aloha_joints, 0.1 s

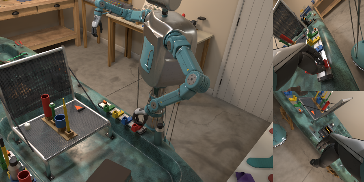R joints 18 71 5 104 85 -97 -25, 363 -459 308, -23 -20 -95, 73 61 -31, 44, tips 15 17 125, 23 76 125, 7 76 126. L joints -1 82 -57 117 26 -10 22, 239 321 30, -1 0 -100, -70 71 1, 21, tips 15 -27 125, 23 -62 125, 6 -64 126. Torso joints 466. Base. Camera 662 1452 1066, -27 -79 -55, -96 28 6
[-0.014, 1.437, -0.990, 2.048, 0.462, -0.172, 0.390, 0.21, 0.015, -0.027, 0.125, 0.023, -0.062, 0.125, 0.006, -0.064, 0.126, 0.314, 1.244, 0.081, 1.818, 1.483, -1.695, -0.430, 0.46, 0.015, 0.017, 0.125, 0.023, 0.076, 0.125, 0.007, 0.076, 0.126, 0.466, 0.000, 0.000, 0.000]

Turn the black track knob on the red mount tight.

[0.354, 1.451, -1.359, 2.018, 0.934, -0.127, -0.127, 0.06, 0.015, -0.038, 0.122, 0.023, -0.058, 0.124, 0.006, -0.058, 0.124, 0.312, 1.245, 0.083, 1.819, 1.483, -1.695, -0.430, 0.45, 0.015, 0.017, 0.125, 0.023, 0.076, 0.125, 0.007, 0.076, 0.126, 0.466, 0.000, 0.000, 0.000]
